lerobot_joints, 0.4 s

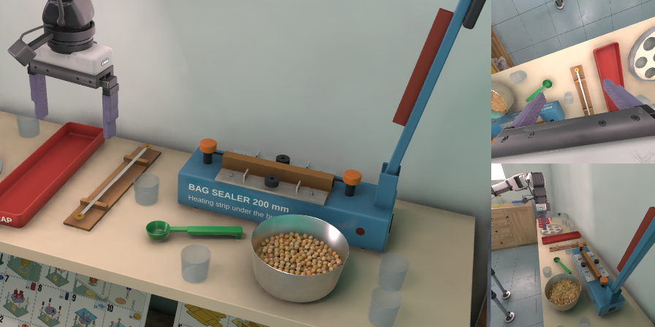R joints -11 104 85 104 -104 -92 106, 601 -327 210, 1 1 -100, 34 94 1, 110. Torso joints 611. Base. Camera -305 -593 710, 85 0 -52, 5 -100 7
{"j1.pos": -10.9, "j2.pos": 103.6, "j3.pos": 85.4, "j4.pos": 104.1, "j5.pos": -104.1, "j6.pos": -91.7, "j7.pos": 106.1, "grip.pos": 100, "t1.pos": 610.7, "forward.pos": 0.0, "left.pos": 0.0, "turn_left.pos": 0.0}

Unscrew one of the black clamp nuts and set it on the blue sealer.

{"j1.pos": -10.7, "j2.pos": 103.6, "j3.pos": 85.5, "j4.pos": 104.0, "j5.pos": -104.0, "j6.pos": -91.7, "j7.pos": 106.1, "grip.pos": 100, "t1.pos": 610.7, "forward.pos": 0.0, "left.pos": -14.3, "turn_left.pos": 0.0}
